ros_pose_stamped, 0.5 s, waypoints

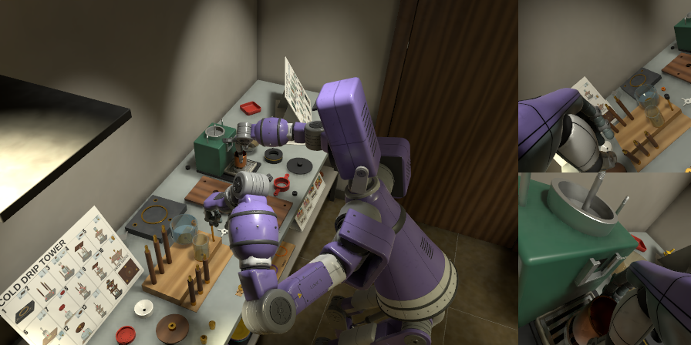R 679 -414 92, 0 0 -100, 49 -87 0, 49, tips 15 14 124, 24 78 125, 6 78 125, -10 42 56. L 419 251 401, 0 0 -100, -99 15 0, 15, tips 15 -32 124, 24 -62 126, 6 -62 125, -10 -40 66. Base. Camera -16 1030 1313, 30 -71 -64, -92 -39 1
right_pose: {position: {x: 0.6794, y: -0.4137, z: 0.0915}, orientation: {x: 0.968, y: 0.251, z: 0.000, w: 0.002}}
right_gripper: {position: 0.0492}
right_thumb: {thumb_x: 0.0148, thumb_y: 0.0138, thumb_z: 0.1242}
right_index: {index_x: 0.0238, index_y: 0.0779, index_z: 0.1251}
right_middle: {middle_x: 0.0063, middle_y: 0.0779, middle_z: 0.1249}
right_ring: {ring_x: -0.0099, ring_y: 0.0424, ring_z: 0.0559}
left_pose: {position: {x: 0.4187, y: 0.2510, z: 0.4011}, orientation: {x: 0.652, y: -0.758, z: -0.001, w: 0.001}}
left_gripper: {position: 0.0154}
left_thumb: {thumb_x: 0.0147, thumb_y: -0.0315, thumb_z: 0.1240}
left_index: {index_x: 0.0236, index_y: -0.0621, index_z: 0.1256}
left_middle: {middle_x: 0.0060, middle_y: -0.0618, middle_z: 0.1251}
left_ring: {ring_x: -0.0099, ring_y: -0.0402, ring_z: 0.0662}
base: {forward: 0.0000, left: 0.0000, turn_left: 0.000}

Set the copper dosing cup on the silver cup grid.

right_pose: {position: {x: 0.6788, y: -0.4122, z: 0.0780}, orientation: {x: 0.968, y: 0.251, z: 0.000, w: 0.002}}
right_gripper: {position: 0.0345}
right_thumb: {thumb_x: 0.0162, thumb_y: 0.0284, thumb_z: 0.1222}
right_index: {index_x: 0.0226, index_y: 0.0696, index_z: 0.1241}
right_middle: {middle_x: 0.0062, middle_y: 0.0705, middle_z: 0.1232}
right_ring: {ring_x: -0.0098, ring_y: 0.0416, ring_z: 0.0562}
left_pose: {position: {x: 0.4186, y: 0.2511, z: 0.4012}, orientation: {x: 0.652, y: -0.758, z: -0.001, w: 0.001}}
left_gripper: {position: 0.0153}
left_thumb: {thumb_x: 0.0146, thumb_y: -0.0317, thumb_z: 0.1240}
left_middle: {middle_x: 0.0060, middle_y: -0.0617, middle_z: 0.1250}
left_ring: {ring_x: -0.0099, ring_y: -0.0402, ring_z: 0.0663}
